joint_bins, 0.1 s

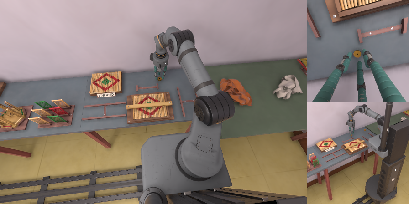R joints 26 -40 72 61 -14 55 -31, 667 44 48, 0 0 -100, -50 87 0, 40. Torso joints 777. Base. Head -6 61. Camera 5 162 858, 48 -5 -87, -11 -99 0

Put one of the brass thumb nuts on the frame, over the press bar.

131 124 133 122 128 129 128 80 129 128 128 128 128 128
